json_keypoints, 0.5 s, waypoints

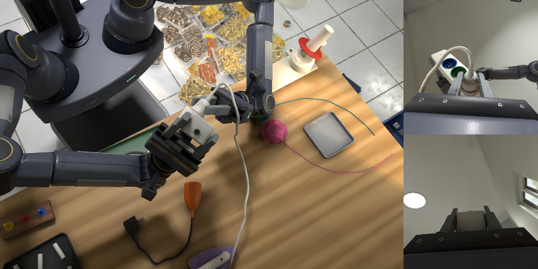R 552 -9 385, 19 40 89, 90 30 -33, 54. L 480 76 263, -22 -78 58, -92 -4 -40, 32. Camera 705 -193 960, -23 29 -93, 65 76 8
{"right": {"points": [528.2, -57.9, 277.7, 518.4, -20.3, 397.1, 584.7, 1.7, 372.7]}, "left": {"points": [506.0, 169.9, 192.9, 455.7, 74.8, 252.2, 503.5, 76.7, 272.9]}}

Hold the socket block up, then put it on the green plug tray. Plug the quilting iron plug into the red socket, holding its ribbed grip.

{"right": {"points": [528.6, -92.9, 259.8, 504.4, -35.6, 368.7, 570.5, -13.7, 347.5]}, "left": {"points": [501.4, 175.4, 197.2, 462.1, 74.0, 248.8, 480.5, 72.9, 256.7]}}
